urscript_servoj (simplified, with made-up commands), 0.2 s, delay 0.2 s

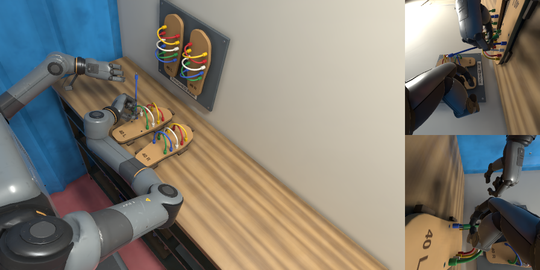R joints 59 12 -87 96 -17 -69 41, 508 212 70, 79 -12 -60, 36 89 29, 0, tips 18 36 107, 24 49 108, 6 45 63, -14 43 56. L joints -17 32 21 134 69 -47 -79, 526 363 131, 84 16 -51, -36 88 -30, 8, tips 17 -29 107, 25 -64 109, 6 -44 75, -13 -40 66. Torso joints 618. Base. Camera 166 -424 779, 51 42 -75, 75 -65 15
right: servoj([1.0318, 0.2125, -1.5149, 1.6822, -0.2938, -1.2092, 0.7172])
right: rq_move(255)
right: set_thumb([0.018, 0.036, 0.107])
right: set_index([0.024, 0.049, 0.108])
right: set_middle([0.006, 0.045, 0.063])
right: set_ring([-0.014, 0.043, 0.056])
left: servoj([-0.3041, 0.5559, 0.3671, 2.3322, 1.1998, -0.8178, -1.3749])
left: rq_move(233)
left: set_thumb([0.017, -0.029, 0.107])
left: set_index([0.025, -0.064, 0.109])
left: set_middle([0.006, -0.044, 0.075])
left: set_ring([-0.013, -0.040, 0.066])
set_torso([0.618])
set_base([0.000, 0.000, 0.0000])

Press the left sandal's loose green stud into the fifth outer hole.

right: servoj([1.0462, 0.1968, -1.5570, 1.6397, -0.3589, -1.2155, 0.7484])
right: set_thumb([0.020, 0.051, 0.100])
right: set_index([0.023, 0.036, 0.099])
right: set_ring([-0.013, 0.042, 0.056])
left: servoj([-0.3045, 0.5554, 0.3665, 2.3312, 1.2004, -0.8170, -1.3768])
left: set_ring([-0.013, -0.040, 0.067])
set_base([0.000, 0.000, -0.0001])
